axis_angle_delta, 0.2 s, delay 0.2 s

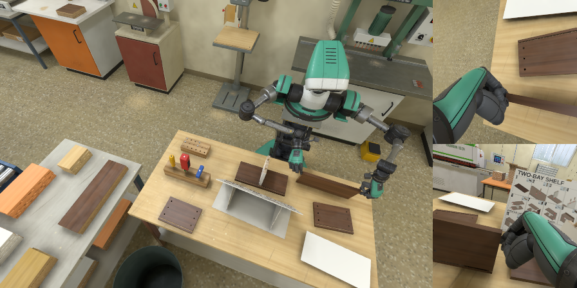R 543 37 119, 35 43 -83, 93 -15 32, 0, tips 21 44 80, 17 47 124, 6 44 74, -10 40 66, -22 38 60. L 548 359 119, -25 -27 -93, -74 -57 37, 0, tips 21 -44 80, 17 -46 124, 7 -44 74, -10 -41 66, -22 -39 60. Base. Camera 1310 -231 1209, -57 -19 -80, -35 94 3

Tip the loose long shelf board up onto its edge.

right position: -2.1 0.6 -0.2; rotation: 0.28 0.45 0.85 0.7; thumb: 0.0 0.0 0.0; index: 0.0 -0.1 0.0; middle: 0.0 -0.1 0.1; ring: 0.0 0.0 0.1; little: 0.0 0.0 0.0
left position: -2.1 -1.0 -0.3; rotation: -0.52 0.50 -0.69 1.0; thumb: 0.0 0.0 0.0; index: 0.2 1.3 -0.6; middle: 0.0 0.0 0.0; ring: 0.0 0.0 0.0; little: 0.0 0.0 0.1
base: 0.0 0.0 0.0
